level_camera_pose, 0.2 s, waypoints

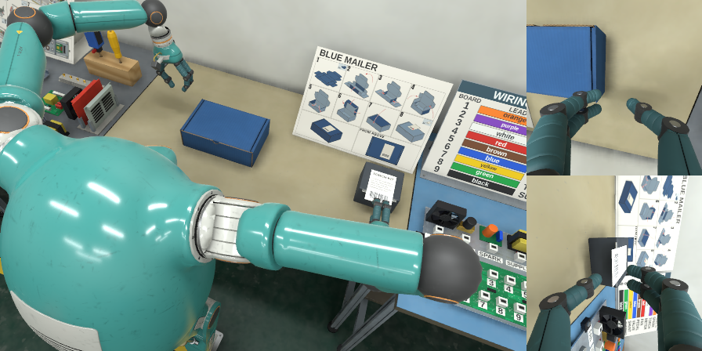R 353 837 506, 27 35 90, 9 -94 34, 35, tips 0 -26 146, 12 25 146, -12 26 147. L -232 780 930, 17 98 -6, -93 18 34, 35, tips 0 26 146, 12 -26 146, -12 -26 146. Base. Camera 1734, 4 80 59, 100 -5 0
R588709377527535590509406534035t500500500i500500500m500500500 L442695483517598494407518534035t500500500i500500500m500500500 B500500500

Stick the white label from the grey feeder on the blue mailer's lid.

R590712380527530591507405529035m500499500 L442695483517598494407518533035
